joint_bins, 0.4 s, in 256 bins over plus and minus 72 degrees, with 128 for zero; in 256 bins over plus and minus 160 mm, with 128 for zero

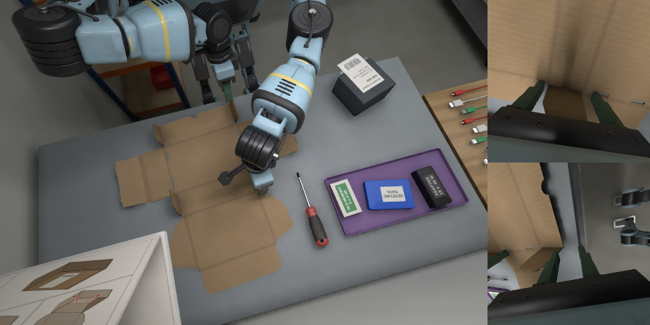R joints 145 21 -107 133 -92 74 21, 363 -58 50, 24 0 -97, -97 -1 -24, 36. L joints 120 -13 -91 34 91 -89 -43, 624 -54 15, 0 -1 -100, -100 -1 0, 89. Torso joints 351. Base. Camera 807 -120 703, -32 6 -95, 30 95 -4

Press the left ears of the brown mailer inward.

132 124 123 133 104 135 143 88 128 128 128 128 128 128 128 208 128 128 128 128
